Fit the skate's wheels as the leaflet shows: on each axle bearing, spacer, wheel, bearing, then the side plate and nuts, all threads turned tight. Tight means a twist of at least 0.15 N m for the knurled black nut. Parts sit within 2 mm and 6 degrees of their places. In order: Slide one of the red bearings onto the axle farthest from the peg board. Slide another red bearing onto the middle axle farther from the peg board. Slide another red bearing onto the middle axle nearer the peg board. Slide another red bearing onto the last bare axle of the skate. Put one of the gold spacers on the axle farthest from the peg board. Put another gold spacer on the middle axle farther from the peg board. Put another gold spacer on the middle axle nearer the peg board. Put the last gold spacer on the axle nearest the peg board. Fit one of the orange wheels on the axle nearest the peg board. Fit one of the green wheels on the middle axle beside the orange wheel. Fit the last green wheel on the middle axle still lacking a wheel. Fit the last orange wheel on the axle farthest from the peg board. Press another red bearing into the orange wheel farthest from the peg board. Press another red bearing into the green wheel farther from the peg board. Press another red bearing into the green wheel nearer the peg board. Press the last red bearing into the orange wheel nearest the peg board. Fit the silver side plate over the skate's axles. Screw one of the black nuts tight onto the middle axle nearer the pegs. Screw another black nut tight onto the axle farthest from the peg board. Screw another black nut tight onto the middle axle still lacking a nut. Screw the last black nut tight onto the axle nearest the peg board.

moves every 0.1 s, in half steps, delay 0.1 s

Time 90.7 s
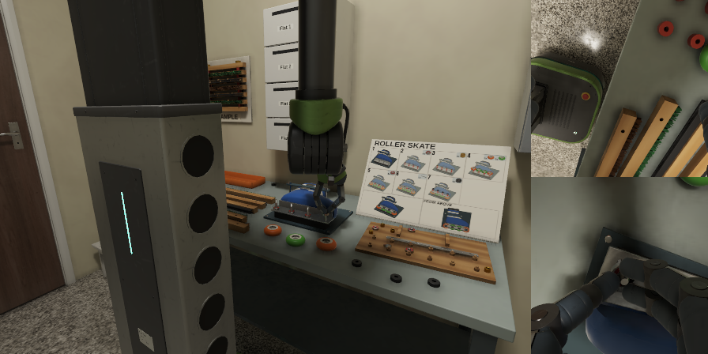C516 R547589468492600502401492514000t500491645i512509646m488509645e522525385 L393567515500600500536500593126t500575645i512426647m488426647e442523434

R498536496497500485500
R500538494
R500538494i500500501m500500501
R502540494t500500499i500500502m500500502
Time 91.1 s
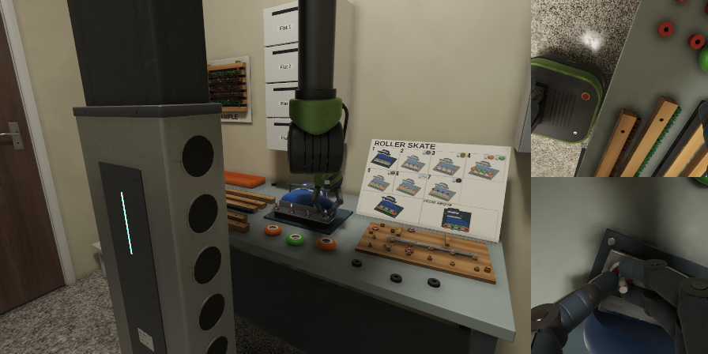C516 R547592468500600501401500515000t500491646i512508646m488508646e522525385 L393567515500600500536500593126t500575645i512426647m488426647e442523434

R502538494i500500503m500500503
R502534494t500501499m500501503
Rm500503504
Rt500503500i500503504m500506505
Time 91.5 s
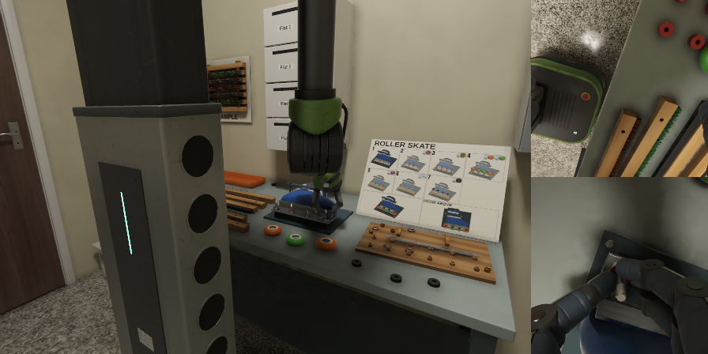C516 R546594468500600501401499514000t500489645i512505646m488505646e522525386 L393567515501600500536499593126t500575645i512426647m488426647e442523434

hold
hold
R504508495t500486501i500518500m500519500
R504486495t500465499i500527484m500527484
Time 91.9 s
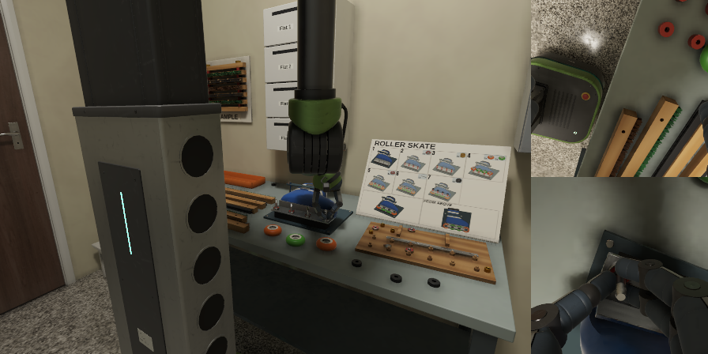C516 R546593468500600501401499514001t500488646i512506646m488506646e522525386 L393568515500600500536500593126t500575645i512426647m488426647e442523434

R503464497
R499442502i500517487
R497452500i500500495m500500495
R497474497i500492499m500492499
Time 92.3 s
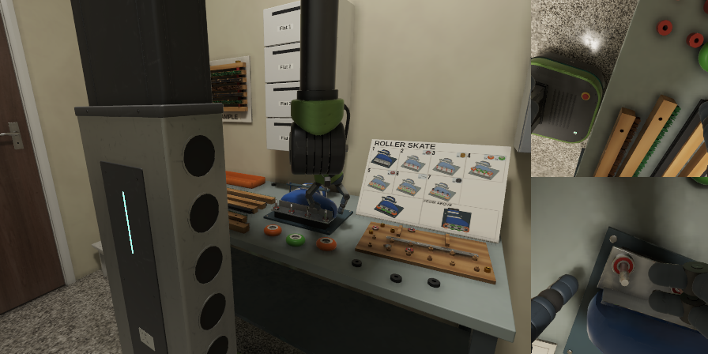C516 R547588468500600500401500515057t500456645i512530631m488530631e522525385 L394567516500600500536500593126t500575645i512426647m488426647e442523434

Ri500488500m500488500
Rt500509498i500498499m500497499
Rt500525491i500492496m500492496
Rt500506490i500496500m500497500
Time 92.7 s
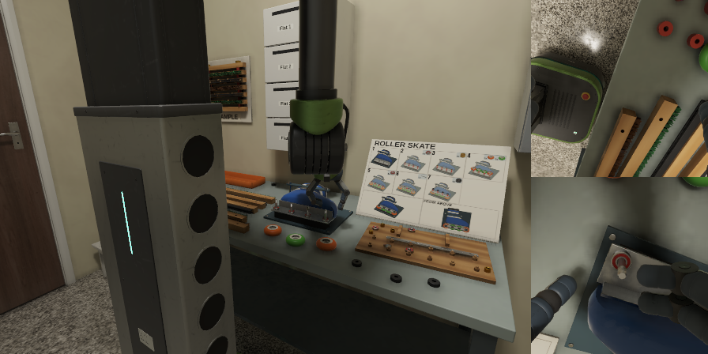C516 R547586468500600500401500515040t500464643i512521630m488520630e522525385 L393567515500600500536500593126t500575645i512426647m488426647e442523434

Rt500505486i500496501m500497501
Rt500500491
Rt500506494
Rt500508498
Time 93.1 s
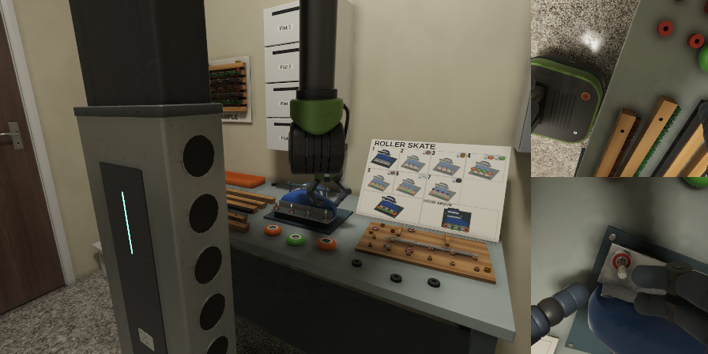C516 R547586468500600500401500515030t500470631i512517631m488517631e522525385 L393567515500600500536500593126t500575645i512426647m488426647e442523434

Rt500510499i500499500m500499500
Rt500510495i500493497m500492497
Rt500503500i500501500m500499500
R512496489500502500500t500502499i500498499m500498499
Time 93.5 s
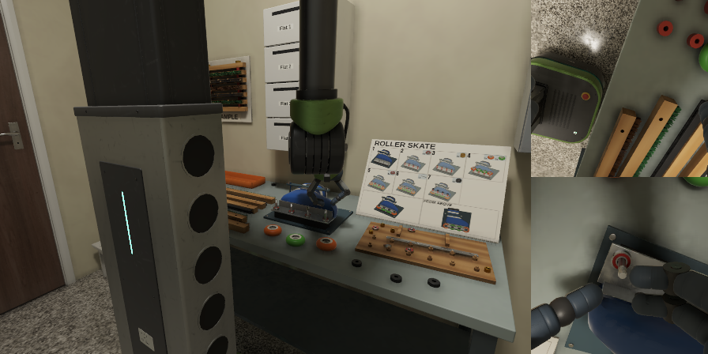C516 R547586468500600500401500515015t500481627i512514629m488513629e522525385 L393567515500600500536500593126t500575645i512426647m488426647e442523434

R535488472500506500500t500504499i500498499m500498499
R565480448500522500500t500502501i500501501m500502501
R593478424500544500500t500501500i500499500m500499500
R612478411500566497500t500500502i500503501m500503501
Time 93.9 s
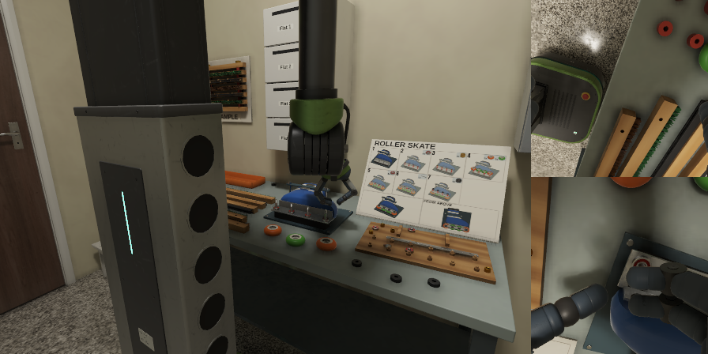C516 R553584463499600500402499521014t500483628i512514630m488514630e522525382 L393567516500600500536500593126t500575645i512426647m488426647e442523434

R620484402500580497500i500502501
R624488400500588497500
R625492399500592497500
R627496400504592495500
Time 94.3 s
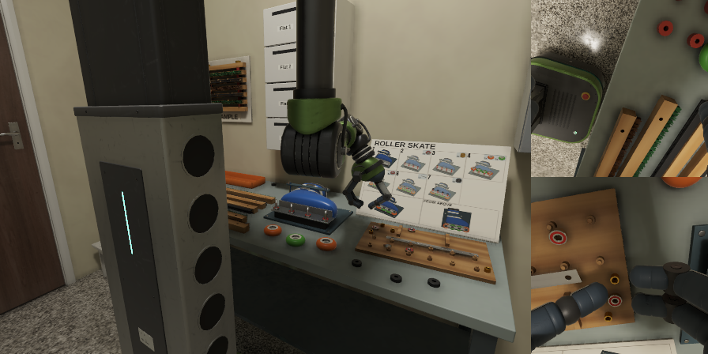C516 R574581447500600501422499562016t500483629i512516631m488516630e521525380 L393567515500600500536500593126t500575645i512426647m488426647e442523434

R625502399508592491500
R625506399509592487500
R624510398511592483500
R622516399510592485500
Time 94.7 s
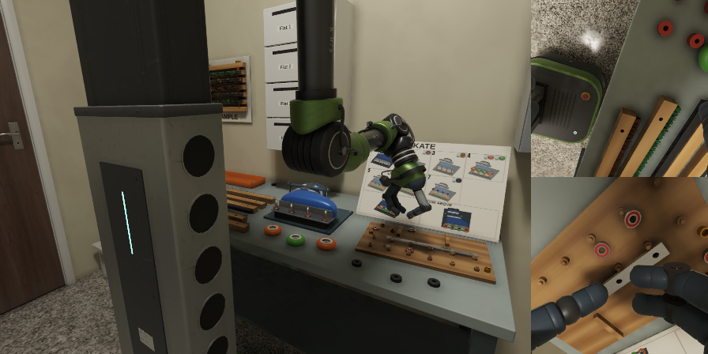C516 R598582429507600505472497596016t500483629i512516631m488516630e524525386 L393567515500600500536500593126t500575645i512426647m488426647e442523434

R624522400510592485500
R623530402506590492500
R620540405506584500500
R608550416501568511500
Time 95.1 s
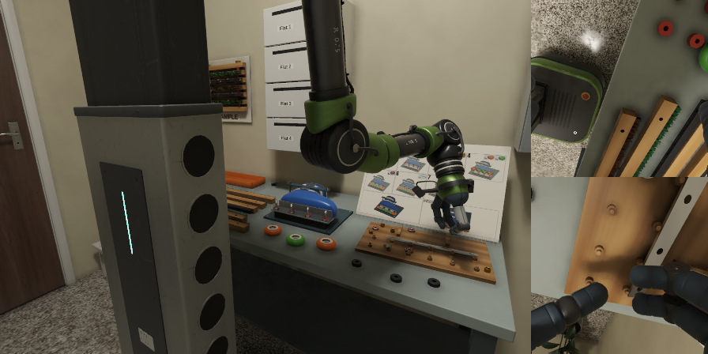C516 R619587412514599504523492597016t500483629i512516631m488516630e537523391 L393567515500600500536500593126t500575645i512426647m488426647e442523434

R589556432495546525500
R560546454492526528500
R531524476
R508508491498504509500
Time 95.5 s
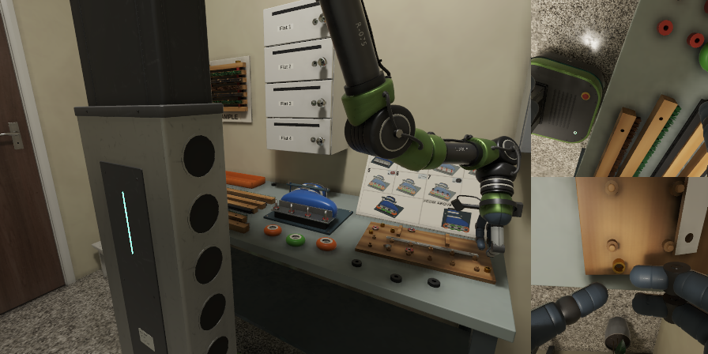C516 R631595403501600500544500590016t500483629i512516631m488516630e558517395 L394567515500600500536500593126t500575645i512426647m488426647e442523434

hold
hold
hold
R497520500500498500500
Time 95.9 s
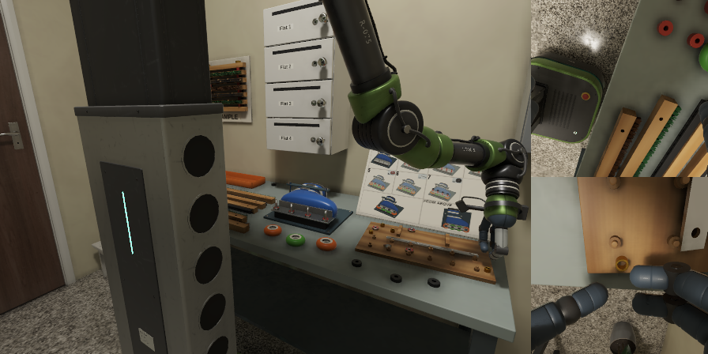C516 R631595403500600500545500589016t500483629i512516631m488516630e559517395 L393567515500600500536500593126t500575645i512426647m488426647e442523434

R496540499
R494552500
R496548499
R497536500
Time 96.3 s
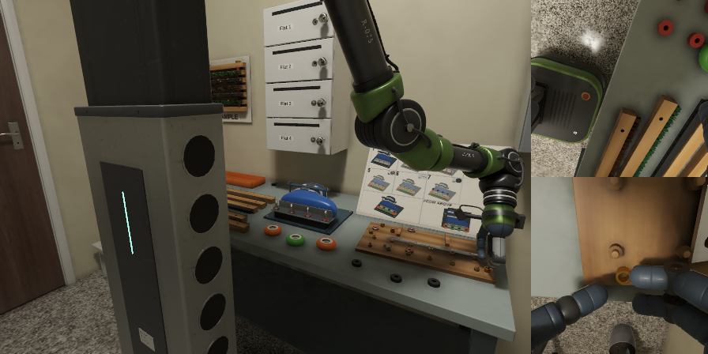C516 R630602403500600500544500590016t500483629i512516631m488516630e560516395 L394567515500600500536500593126t500575645i512426647m488426647e442523434

R498526499
R498514499
hold
hold
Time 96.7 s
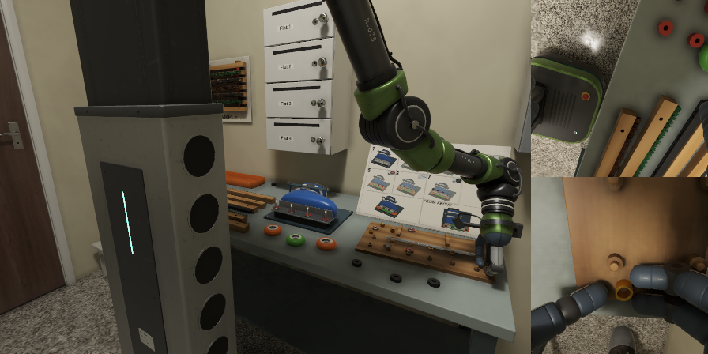C516 R630606403500600500544500590016t500483629i512516631m488516630e563515396 L394567515500600500536500593126t500575645i512426647m488426647e442523434

hold
Rt500504500i500495500m500495500
hold
Rt500504500i500495500
Rt500504500i500495500m500495500
Rt500504501i500495500m500495501
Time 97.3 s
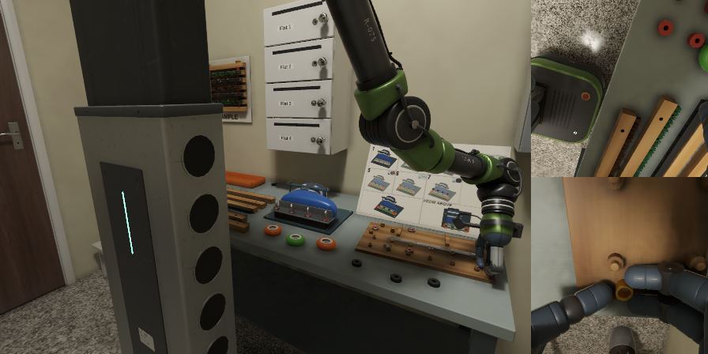C516 R630606403500600500544500590008t500487629i512511631m488512630e563515396 L394567515500600500536500593126t500575645i512426647m488426647e442523434

Rt500504501i500495500
Rt500500501i500497500m500499500
Rt500502498i500499499m500499498
Rt500503497i500499498m500498497
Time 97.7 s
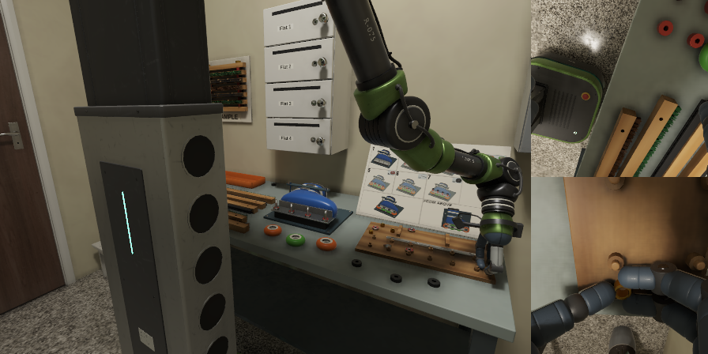C516 R630606402500600500544500590003t500488630i512508631m488509632e563515396 L394567515500600500536500593126t500575645i512426647m488426647e442523434

hold
Rt500504499i500498499m500497499
Rt500503499
hold
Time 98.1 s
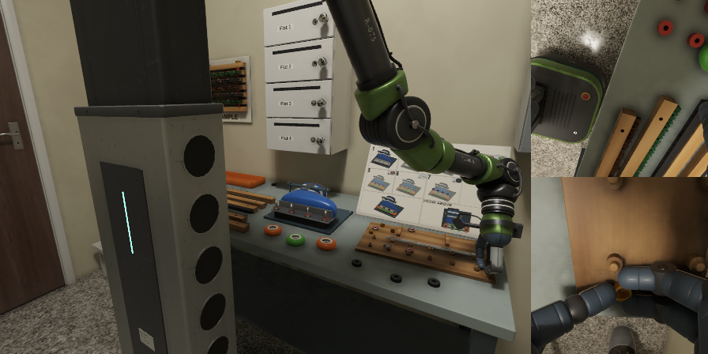C516 R630606403500600500544500590002t500489628i512508630m488509630e563515396 L394567515500600500536500593126t500575645i512426647m488426647e442523434

hold
R497494500
R497484500
R493460502501498496500
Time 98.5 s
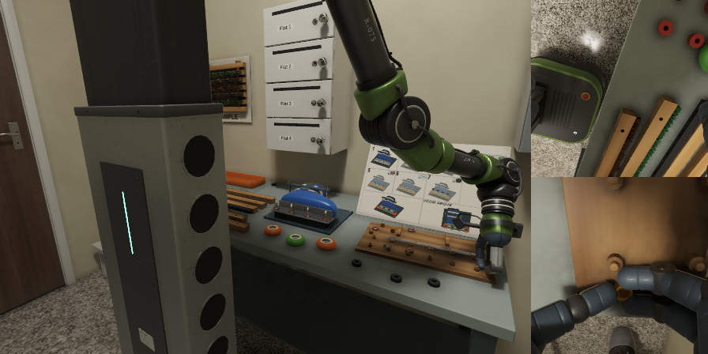C516 R630606403500600500544500590001t500490629i512507630m488509631e562515396 L394567515500600500536500593126t500575645i512426647m488426647e442523434

R485430508502494486500
R460408526505486475500t500502500
R423400550507474464500t500502499
R391408573507460467500
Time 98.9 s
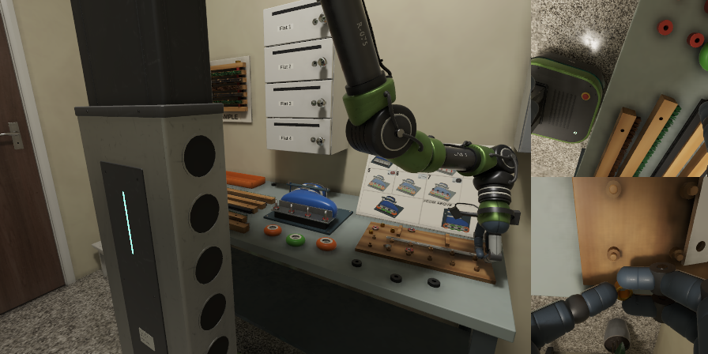C516 R627595405509600502539495592001t500490629i512507630m488509631e545522392 L394567515500600500536500593126t500575645i512426647m488426647e442523434

R372424588504446474500t500503498m500496498
R367440595500438487500
R366454599498434493500
R366464599498432496500
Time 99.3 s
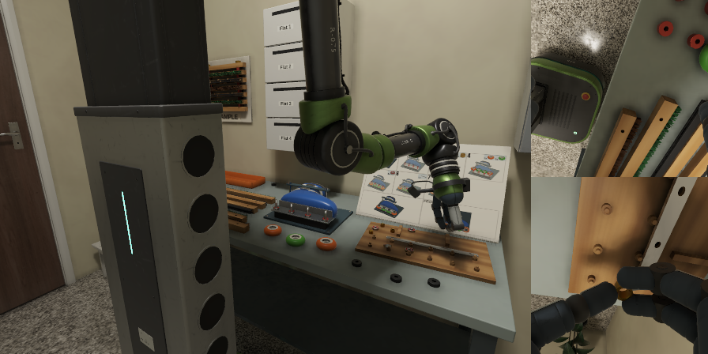C516 R607582420521597508509490599001t500490629i512507630m488508631e523525385 L393567515500600500536500593126t500575645i512426647m488426647e442523434

R365470600500430497500
R362476601498430499500
R361480602500430500500
R361484602500430500500
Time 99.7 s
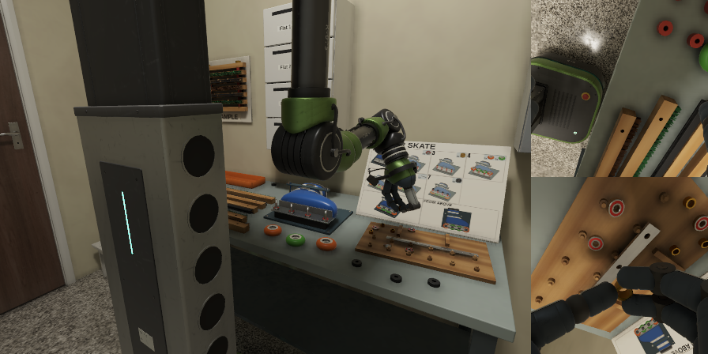C516 R587577435519597514474491596001t500490629i512507630m488508631e517524378 L394567515500600500536500593126t500575645i512426647m488426647e442523434

R361486602500430500500
R361490602500430500500
R361494602499430502500
R361496605497430503500
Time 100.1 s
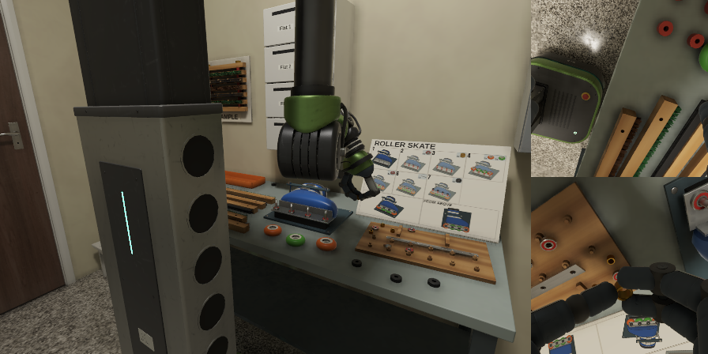C516 R561575455513597520435493575001t500490629i512507630m488508631e520524374 L393567515500600500536500593126t500575645i512426647m488426647e442523434

R361498605496430502500
R361500605492430501500
R361504605487432500500
R360506607480436502500
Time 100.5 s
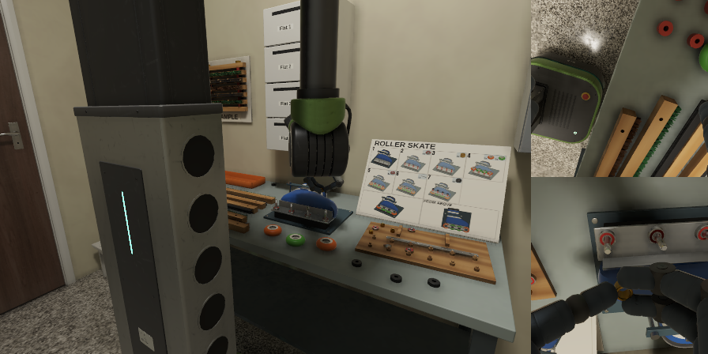C516 R540574470505598520413495548001t500490629i512507630m488508631e522525382 L393567515500600500536500593126t500575645i512426647m488426647e442523434

R358512608472442502500
R371514600470454501500
R389518584476468501500
R420516558484482500500
